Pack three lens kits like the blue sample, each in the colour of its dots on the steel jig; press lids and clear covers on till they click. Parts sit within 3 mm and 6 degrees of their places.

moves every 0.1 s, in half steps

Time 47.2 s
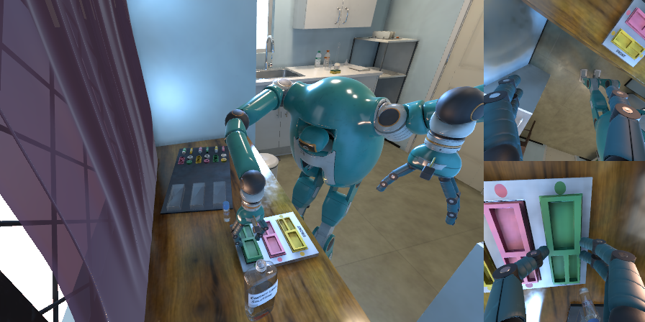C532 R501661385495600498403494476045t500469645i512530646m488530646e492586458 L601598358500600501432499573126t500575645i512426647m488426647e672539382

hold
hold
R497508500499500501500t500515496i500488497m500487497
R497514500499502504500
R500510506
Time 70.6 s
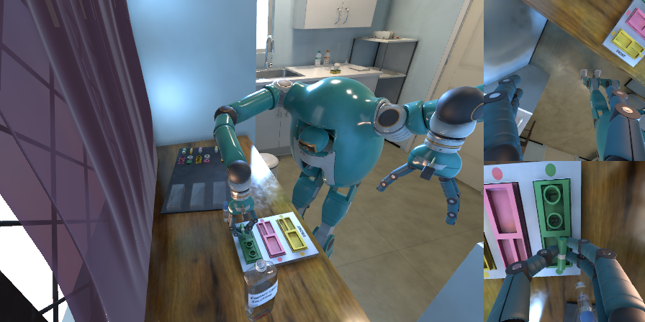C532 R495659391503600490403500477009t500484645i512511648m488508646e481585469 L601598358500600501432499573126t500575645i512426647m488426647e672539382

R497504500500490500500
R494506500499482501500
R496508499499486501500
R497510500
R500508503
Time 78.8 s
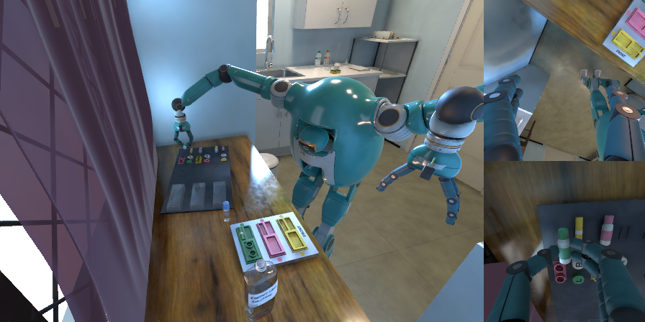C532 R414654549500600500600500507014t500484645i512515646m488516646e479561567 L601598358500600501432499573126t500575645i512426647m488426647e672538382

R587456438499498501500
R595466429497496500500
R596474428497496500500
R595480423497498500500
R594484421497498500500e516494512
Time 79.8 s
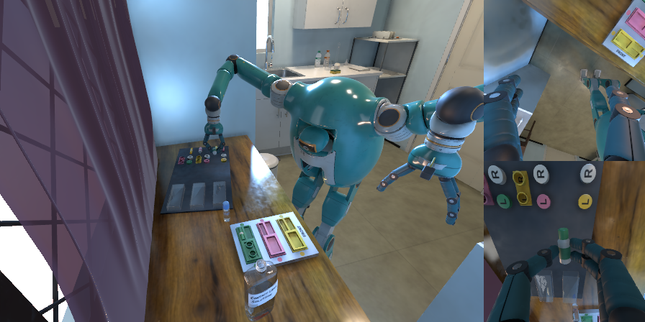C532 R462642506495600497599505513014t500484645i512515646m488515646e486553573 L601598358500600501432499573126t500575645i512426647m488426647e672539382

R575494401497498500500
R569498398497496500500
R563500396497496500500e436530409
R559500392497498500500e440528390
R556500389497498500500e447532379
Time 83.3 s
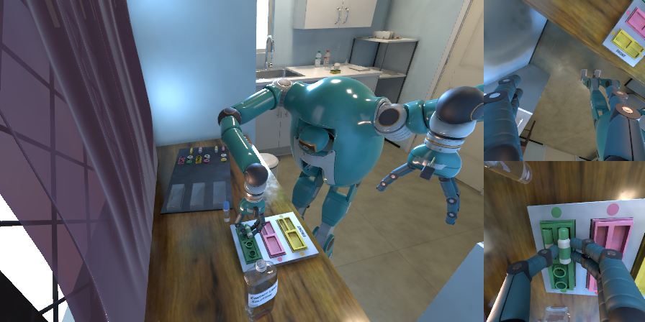C532 R501661394490599497597510523014t500484645i512515646m488516646e485586465 L601598358500600501432499573126t500575645i512426647m488426647e672538382

Rm500492497
Rt500507498i500494499m500494498
Rt500502499i500498499m500498499
Rt500499500i500501500m500501500
Rt500498500i500502500m500502500
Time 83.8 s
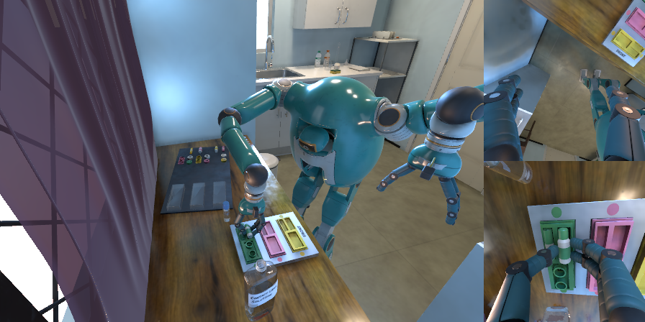C532 R501661394490599497597510523015t500483646i512516646m488516646e485586465 L601598358500600501432499573126t500575645i512426647m488426647e672538382

R500502500t500497500i500503500m500503500
hold
hold
hold
R497496500
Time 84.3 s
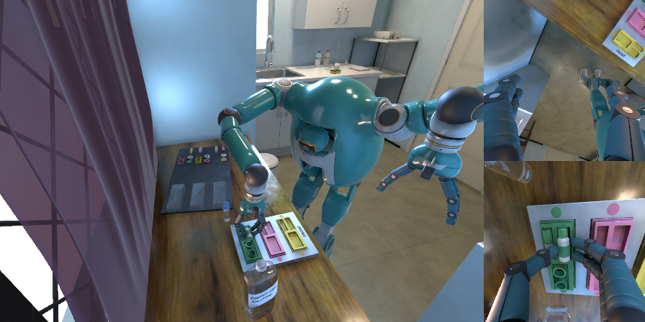C532 R501662394490599497597510523019t500483645i512519646m488519646e485586465 L601598358500600501432499573126t500575645i512426647m488426647e672538382

R499474501t500497500
R496446504t500492500i500503500m500503500
R486420525501502499500t500493500i500505500m500505500e472446526
R473408551503504497500i500505500m500505500
R459416576
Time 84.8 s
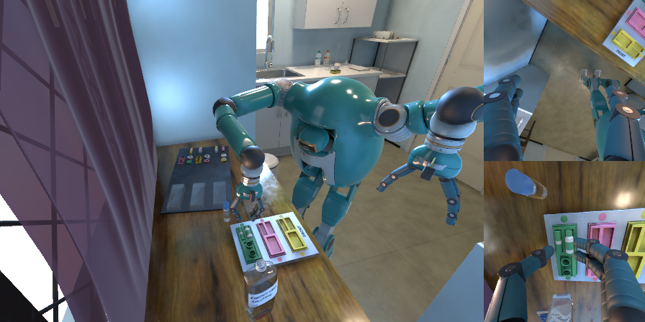C532 R498645400491600498597510522031t500475645i512523646m488523646e479576471 L601598357500600501432499573126t500575645i512426647m488426647e672538382

R452430594500504497500
R448444604501504496500
R447456611503504497500
R449466615503504497500
R452472618503504497500
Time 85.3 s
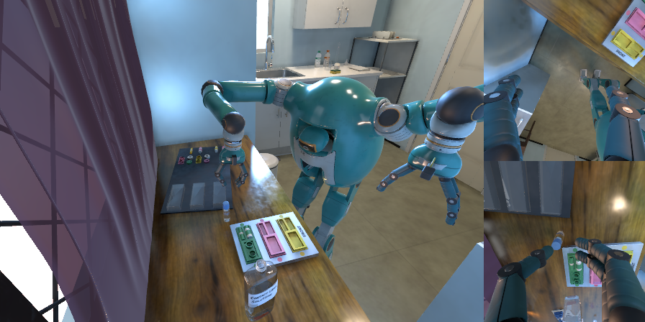C532 R484631428492600498598508518033t500474645i512524646m488524646e465567501 L601598358499600501432499573126t500575645i512426647m488426647e672538382

R453478619503504497500
R458484620503504497500e496474625
R464490623503504497500
R468492624503504497500
R472496625501504499500
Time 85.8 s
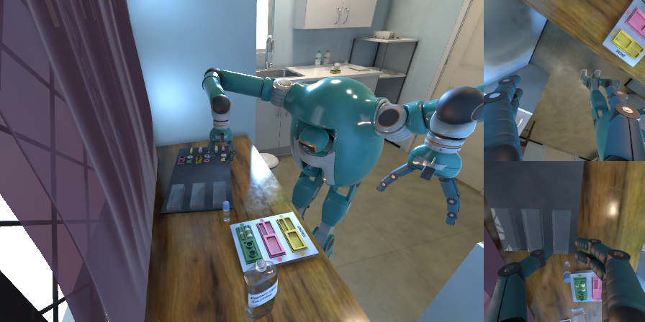C532 R474626459494600499599506515033t500474645i512524646m488524646e466561537 L601598358499600501432499573126t500575645i512426647m488426647e672538382

R476502626501504499500
R481508627503504497500
R484510627503504497500
R488516625501504496500
R492522627500504497500
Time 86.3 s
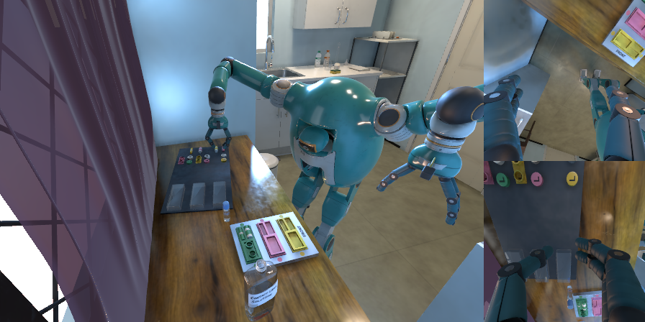C532 R468629497497600500599503511033t500474645i512524646m488524646e483554569 L601598358499600501432499573126t500575645i512426647m488426647e672538382

R496528625501504499500
R500536623501504499500e587474561
R503550617501504499500e576480546
R504562607501504499500e557484529
R502574585503504497500e523492510
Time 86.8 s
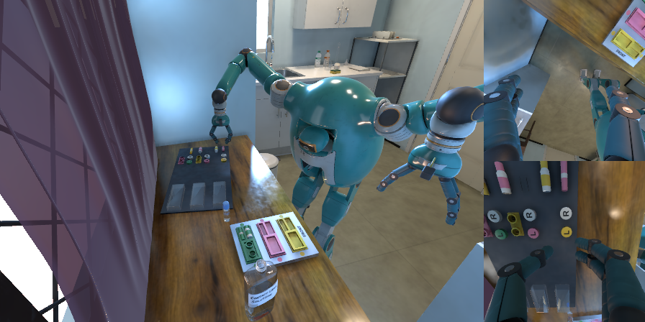C532 R468641531499600501600501508033t500474645i512524646m488524646e505546585 L601598358500600501432499573126t500575645i512426647m488426647e672538382

R501578557501504499500
R502564528
R501538508
R500518500
R500508500
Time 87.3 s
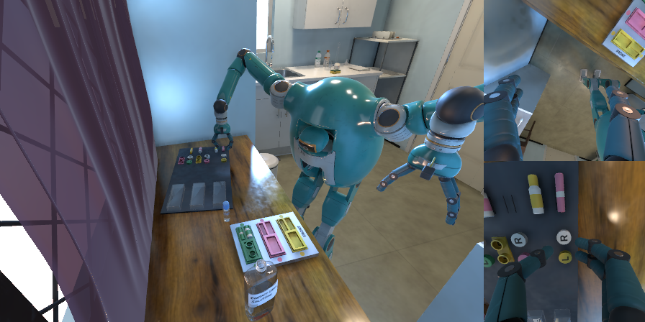C532 R468655538499600501600501506033t500474645i512524646m488524646e502547583 L601598358500600501432499573126t500575645i512426647m488426647e672538382

hold
hold
hold
R500512500
R500524503500498500500
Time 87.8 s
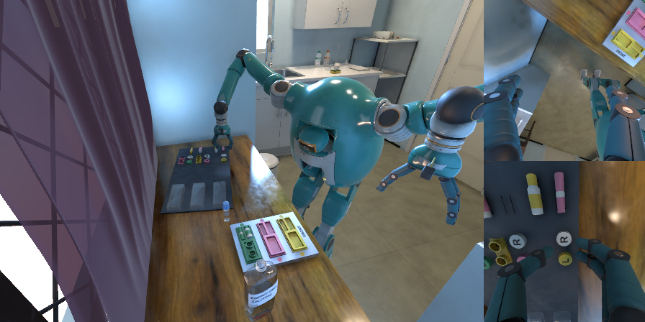C532 R468657539499600502600501507033t500474645i512524646m488524646e501547583 L601598358500600501432499573126t500575645i512426647m488426647e672538382

R499532501
R499534501
R500534500
R500532500
R500522500
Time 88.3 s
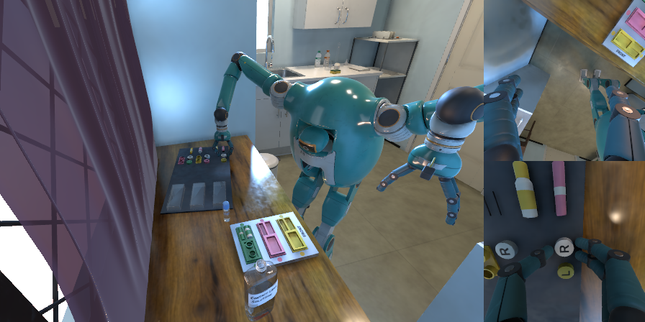C532 R468666539499600502600501507033t500474645i512524646m488524646e495551580 L601598358500600501432499573126t500575645i512426647m488426647e672538382

R500512500t500504500i500496500m500496500
hold
hold
Rt500505500i500495500m500495500
Rt500505500
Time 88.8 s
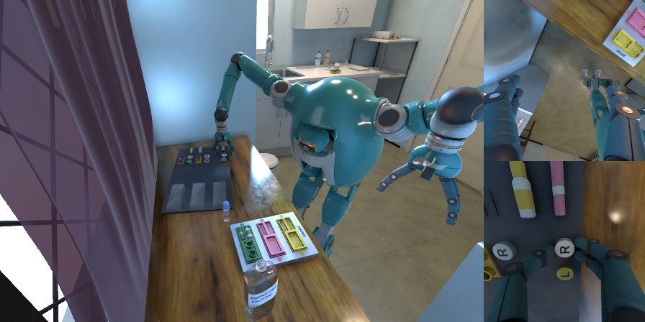C532 R468666539499600502600500507029t500477646i512523647m488523647e494551579 L601598358500600501432499573126t500575645i512426647m488426647e672538382

Rt500505500i500495500m500495500
Rt500506500i500494500m500494500
Rt500501500i500500499
Rt500501499i500500499
Rm500493499
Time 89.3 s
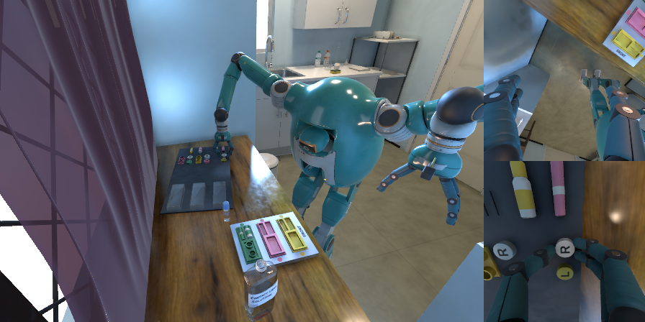C532 R469666539500600502600500507027t500478646i512521646m488523647e494551579 L601598358500600501432499573126t500575645i512426647m488426647e672539382

hold
hold
Ri500501500
hold
Rm500497500
Rt500504499i500497500m500496499
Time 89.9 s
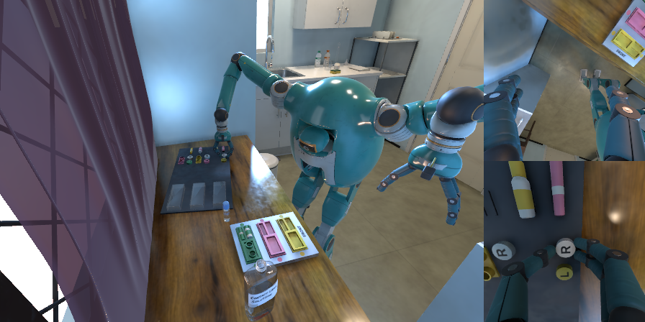C532 R469666539500600501600500507027t500478645i512522646m488522647e494551579 L601598358500600501432499573126t500575645i512426647m488426647e672538382

Rt500508498i500494499m500493498
Rt500510497i500492498m500491498
R497502500t500508497m500491498
R497480500t500508497i500491498
R497450497i500490497
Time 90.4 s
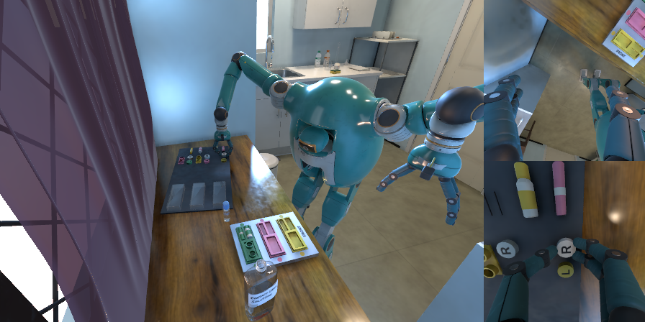C532 R468663539499600502600500507022t500481645i512521646m488519646e495550580 L601598358500600501432499573126t500575645i512426647m488426647e672538382

R503420481497498500500e548480527
R510404461496496499500e548484527
R514410433496496499500e522492514
R520424408494496498500e488506495
R522440391494496498500e459516480
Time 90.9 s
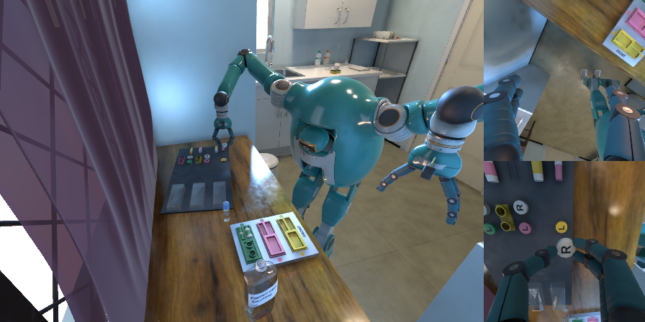C532 R472640522500600497599501510022t500481645i512520646m488519646e503547584 L601598358500600501432499573126t500575645i512426647m488426647e672538382

R524454385496496499500e437522466
R525464381494496500500
R524470380493496499500
R525478378494496498500
R525482378494496498500
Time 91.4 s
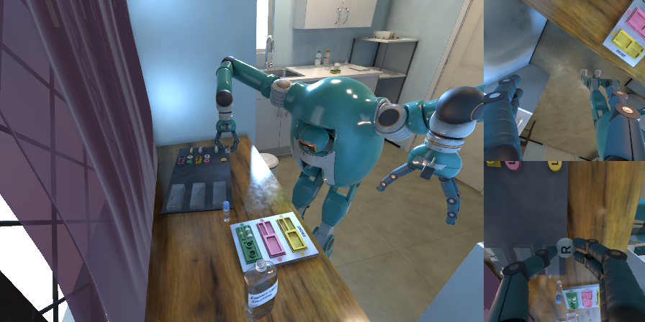C532 R478632491500600492599501513022t500481645i512520646m488519646e482554568 L601598358500600500432499573126t500575645i512426647m488426647e672538382

R525486378493496499500
R524490377493496499500e438524386
R525494375493498499500e449520380
R525498375493498499500e460522379
R527502377493496499500e473520377
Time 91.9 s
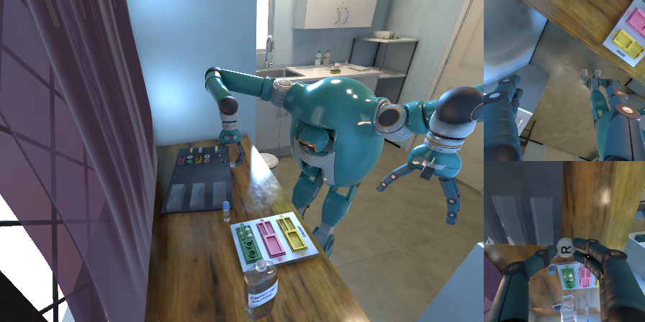C532 R486630453502599486599500517022t500481645i512520646m488519646e465561536 L601598358500600501432499573126t500575645i512426647m488426647e672538382

R525506378493496499500
R525508378493496499500
R525512378493496499500
R525518378493496499500
R525524378493496499500e522522391
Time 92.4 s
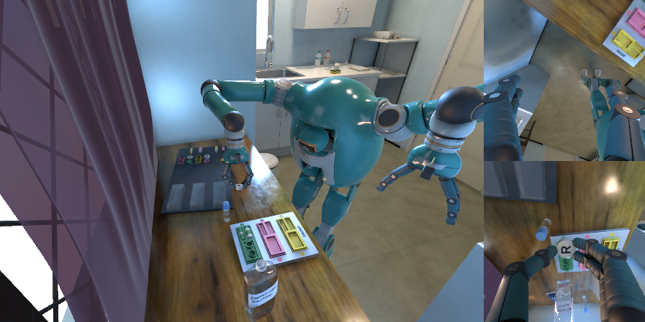C532 R493633419504598481598500520022t500481645i512520646m488519646e464568503 L601598358500600500432500573126t500575645i512426647m488426647e672538382

R524530380493496499500
R523536384493496499500
R522550388493496499500
R519560394492496501500
R515572417
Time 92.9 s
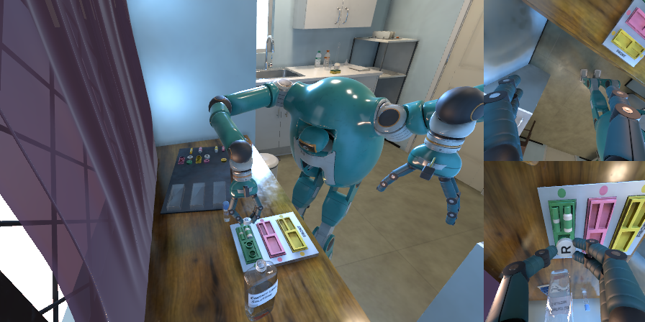C532 R499646388507597477597499524022t500481645i512520646m488519646e475578476 L601598358500600500432499573126t500575645i512426647m488426647e672538382

R509576444494498500500
R504560471494498500500
R498540490
R499520499
R499510501
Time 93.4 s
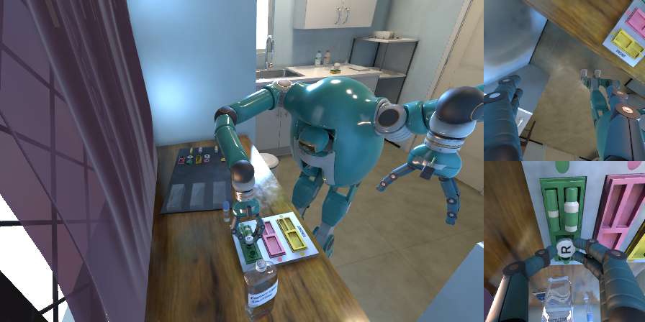C532 R501658383507596475597500525022t500481645i512520646m488519646e481586469 L601598358500600501432499573126t500575645i512426647m488426647e672538382

hold
hold
hold
R499508499500498500500
R497514497501496499500
R498510496
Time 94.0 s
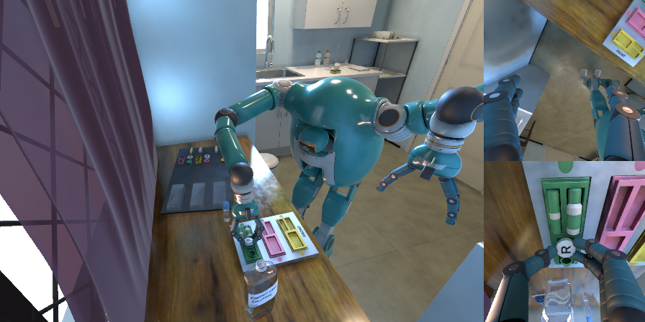C532 R500660382508597475596499526022t500481645i512520646m488519646e481588469 L601598358500600501432499573126t500575645i512426647m488426647e672538382

R501502493503498500500
R502502491516500503500
R504502490527500508500
R504502490533500511500
R504504493533500511500
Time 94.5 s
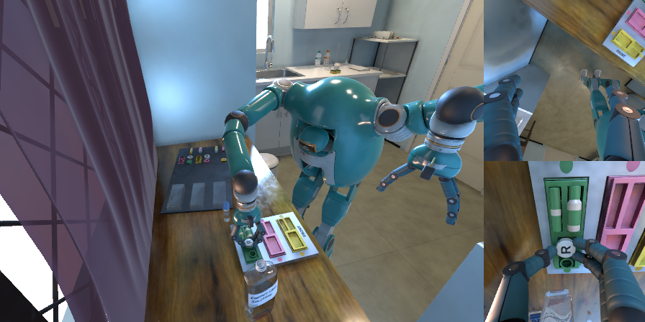C532 R501660381504600493596498526022t500481645i512520646m488519646e492587458 L601598358500600501432499573126t500575645i512426647m488426647e672538382

R504506496522500506500
R501506499
hold
hold
hold
hold
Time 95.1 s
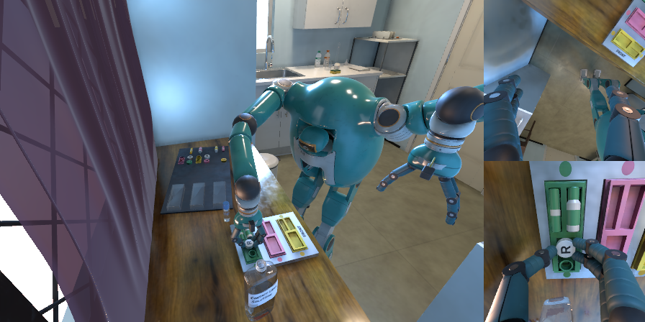C532 R501661381502600502596498526022t500481645i512520646m488519646e500587453 L601598358500600501432499573126t500575645i512426647m488426647e672538382

hold
R503502500
Rt500507498i500494499m500496499
Rt500502500i500498500m500499500
Rt500499500i500501500m500501500
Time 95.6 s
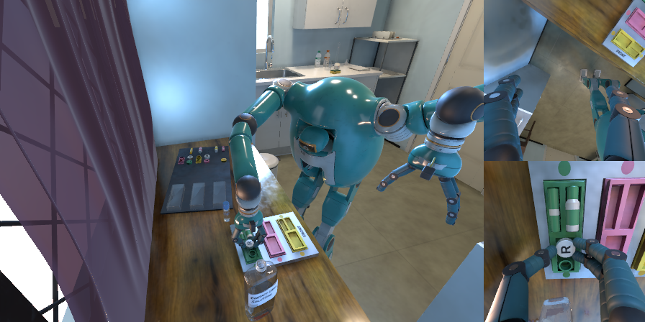C532 R502661381502600502596498526023t500480645i512521647m488520646e500588453 L601598358500600501432499573126t500575645i512426647m488426647e672538382

Rt500498500i500502500m500502500
Rt500498500m500502500
hold
hold
Ri500499500
hold
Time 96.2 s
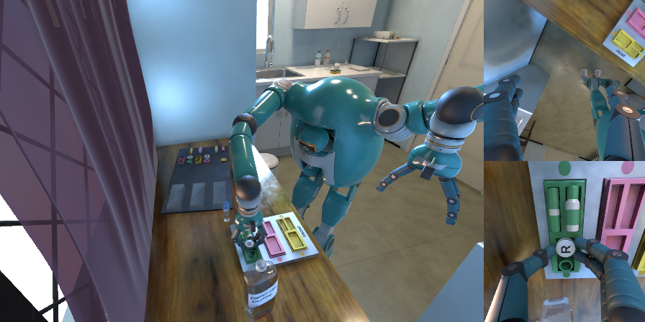C532 R501662381502600502596498526027t500478645i512522647m488522646e500588453 L601598358500600501432499573126t500575645i512426647m488426647e672538382

R500488500499500501500
R500478500
R500480500499500501500t500498500i500501500m500501500
hold
R500496500t500498500m500502500
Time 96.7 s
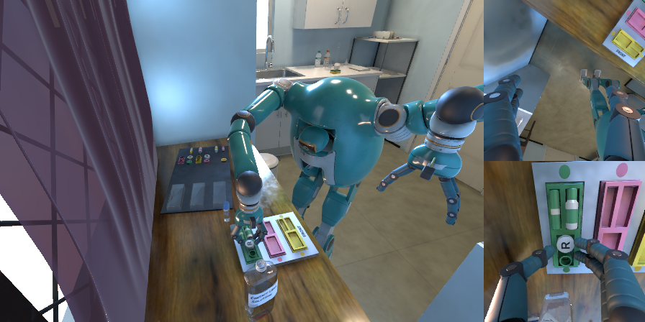C532 R501658381500600501596499526029t500476645i512522647m488522647e498585454 L601598358500600501432499573126t500575645i512426647m488426647e672538382

Ri500501500
R500500500m500501500
hold
R497500500
R481500497
R468500493
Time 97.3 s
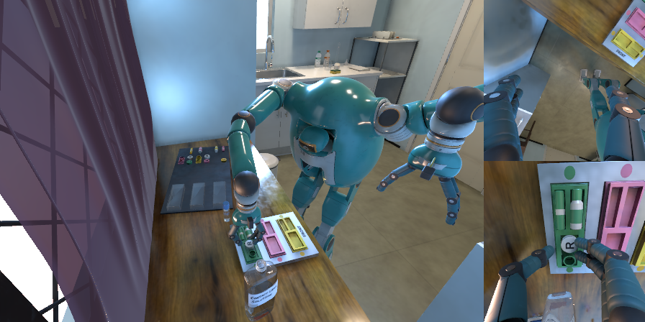C532 R499658380501600501597499526031t500476645i512523647m488523647e498585454 L601598358500600501432499573126t500575645i512426647m488426647e672538382

R476504494
R489508498
R499514499
R500520500
R500522500
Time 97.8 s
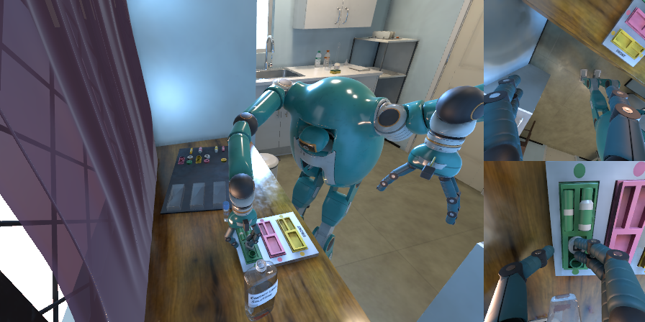C532 R497660380501600501596499526030t500476645i512522646m488523646e500587453 L601598358500600500432499573126t500575645i512426647m488426647e672538382

R499522499
R499506499i500502501
R500490500i500502502m500502502
R516488503i500503502
R532490507i500501501
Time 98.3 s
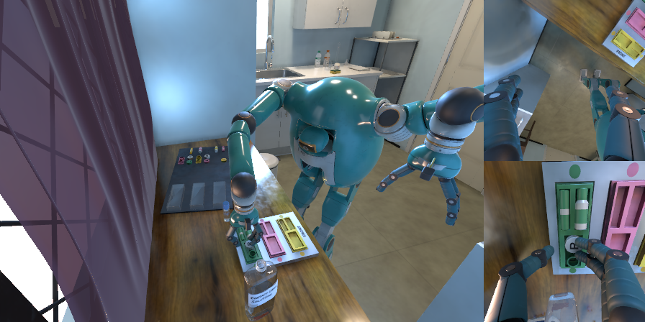C532 R499658380501600501596499526032t500476645i512524647m488524647e499586453 L601598357500600501432499573126t500575645i512426647m488426647e672538382

R524496506
R510498504i500499499m500499499
R503500500
hold
hold
hold
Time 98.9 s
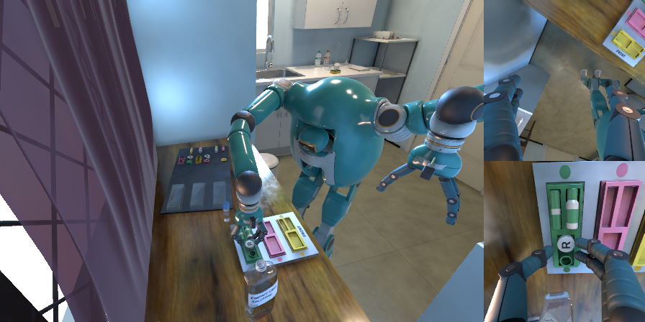C532 R501658381500600501596499526031t500476645i512523646m488523646e498585454 L601598358500600501432499573126t500575645i512426647m488426647e672538382

R499476504500492500500
R494450510500480500500t500504500i500496500m500497500
R478430534500466500500t500505500m500496500
R464422559500454500500i500496500m500496500
R449426578500448500500t500503499m500498500
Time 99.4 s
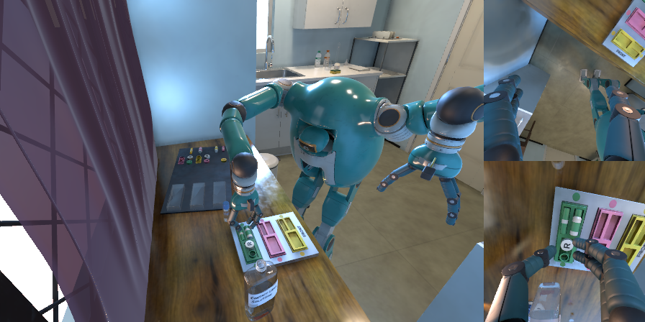C532 R497644388500600500587500549023t500480645i512520646m488520646e488576461 L601598357500600501432499573126t500575645i512426647m488426647e672538382

R445440590501446499500t500501500m500499500
R441454597501446499500t500503499i500498499m500498499
R438462600501446499500t500499500i500501500m500501500
R437468602503446500500i500500501m500500501
R435474603503446500500i500500501m500500501
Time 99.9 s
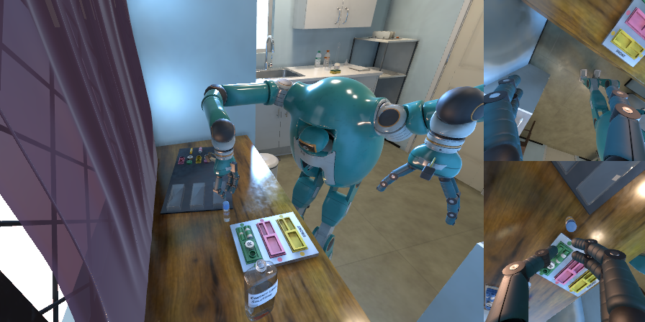C532 R480630414499600500552500586021t500481645i512519646m488519646e469568488 L601598358499600501432499573126t500575645i512426647m488426647e672538382

R435480603501446499500
R435482603501446499500t500500501e475482606
R434488605503446500500
R434490605501446501500
R434494605500446500500
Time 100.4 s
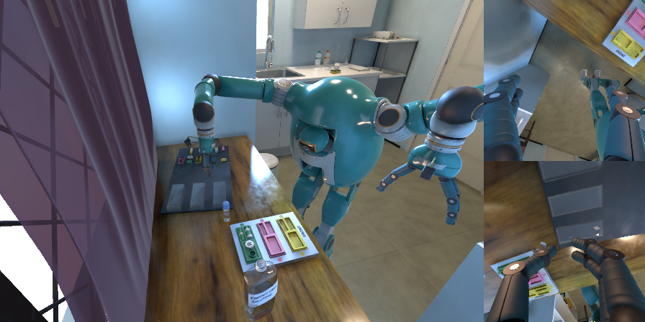C532 R462626443500600500503500600021t500480646i512519647m488519647e463564518 L601598358499600501432499573126t500575645i512426647m488426647e672538382

R433494603501444499500
R434500605503444500500
R435502603500446500500
R435504603500446500500
R434508605500446500500
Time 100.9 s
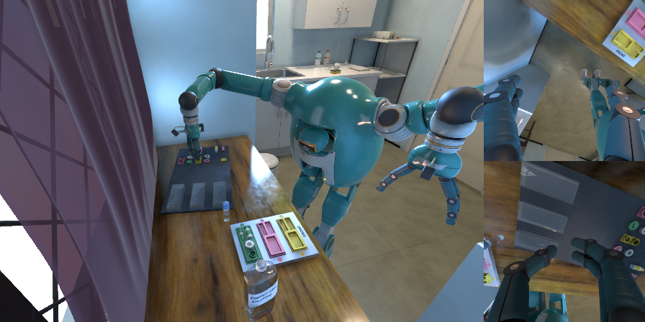C532 R444626472500600500453500588021t500480646i512519647m488519647e467563543 L601598358499600501432499573126t500575645i512426647m488426647e672538382

R434512605501444501500e527486564
R434514605501444501500e525486554
R435518600500446500500
R437524602500446500500
R437530602500444500500
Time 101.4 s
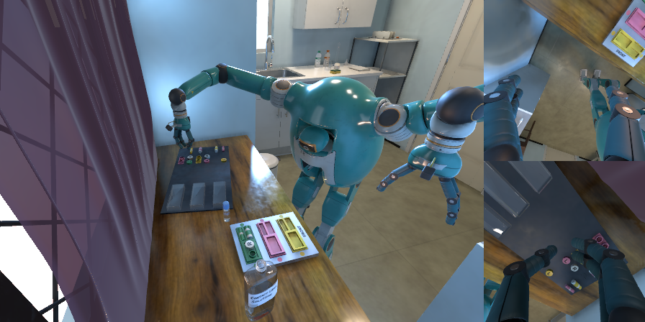C532 R427631501501600500416501554021t500480646i512519647m488519647e473561558 L601598358500600501432499573126t500575645i512426647m488426647e672538382

R437538599501444501500
R439550596501446501500
R444560587500446500500
R457570566499450501500
R472574544500458503500
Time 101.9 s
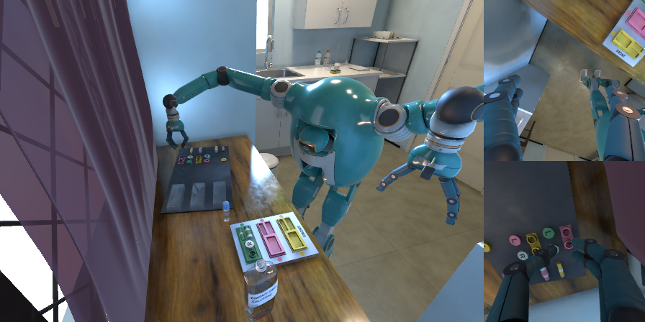C532 R412645525501600499400501506021t500480646i512519647m488519647e474565560 L601598358500600501432499573126t500575645i512426647m488426647e672538382

R487558523501472501500
R496536507501488501500
R500518500
hold
R501502499500500500500
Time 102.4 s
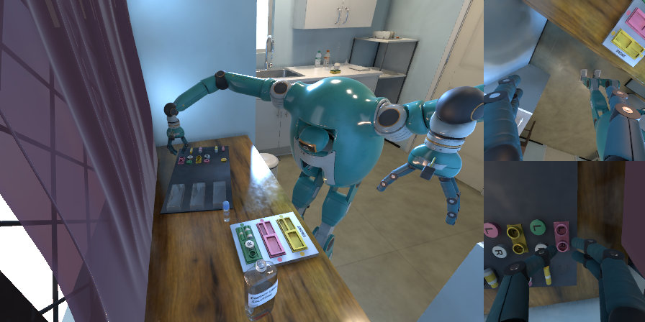C532 R410655528501600500400501494021t500480646i512519647m488519647e472569559 L601598358500600501432499573126t500575645i512426647m488426647e672538382

hold
hold
hold
R500510500
R500520500
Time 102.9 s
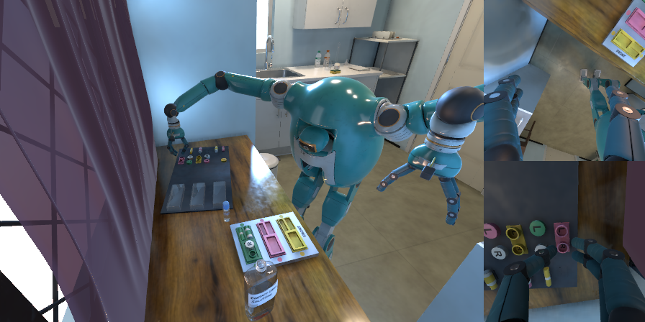C532 R410656528501600500400501494021t500480646i512519647m488519647e472570558 L601598358500600501432499573126t500575645i512426647m488426647e672538382

R500530500e492506488
R499534499e494512489
R499532499e495516493
R500534503e495516493
R500522500
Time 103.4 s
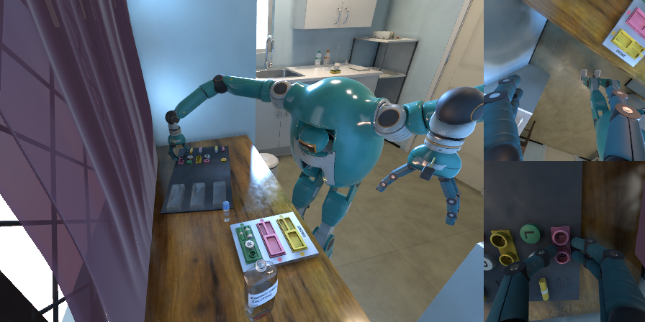C532 R410665527501600500400501494021t500480646i512519647m488519647e470573556 L601598358500600501432499573126t500575645i512426647m488426647e672538382

R500510500t500505500i500495500m500496500
R500504500t500506500m500495500
Rt500506500i500494500m500495500
Rt500501500i500494500m500495500
Rt500500499i500499500m500497500
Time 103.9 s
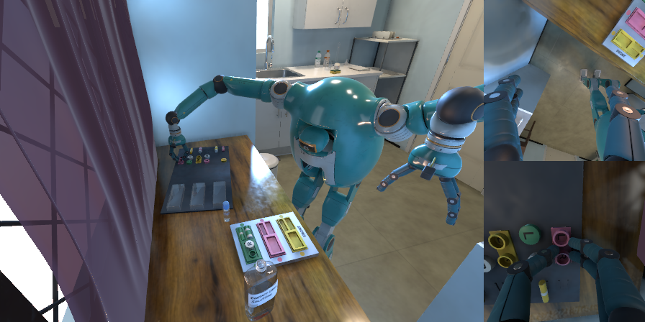C532 R410665527501600500400501494014t500483647i512513647m488514647e470574556 L601598358500600501432499573126t500575645i512426647m488426647e672538382

Rt500506498i500497499m500497499
Rt500511496i500495497m500496497
Rt500513495i500492496m500493496
R500500500t500513495m500493497
R500480500i500493497
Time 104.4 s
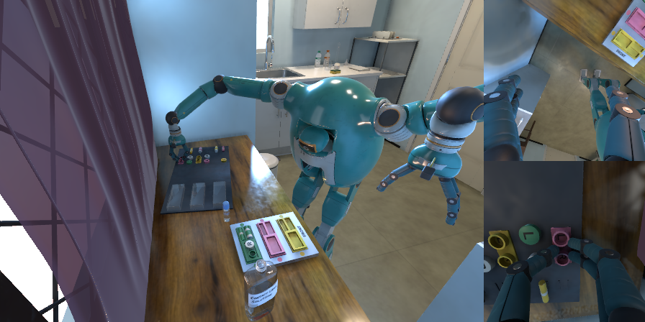C532 R410665527501600500400501494013t500483646i512513646m488513646e470574556 L601598358500600501432499573126t500575645i512426647m488426647e672538382

R503458497
R519452485499498501500
R539458468
R566468446499498501500
R585476428499496501500
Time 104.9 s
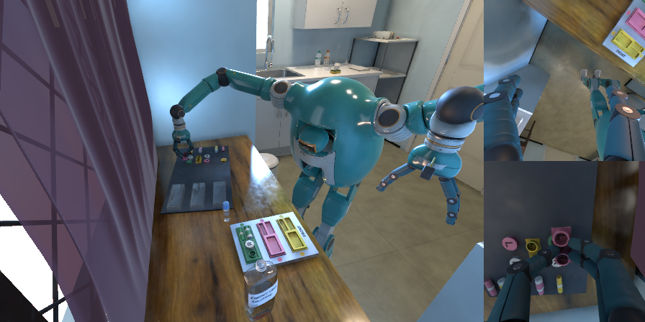C532 R421654518499600500400499492013t500484646i512513646m488513646e474566561 L601598358500600501432499573126t500575645i512426647m488426647e672538382

R594482421
R594486418499498501500
R594490415499496501500
R593492414
R591492412497496500500e483506468
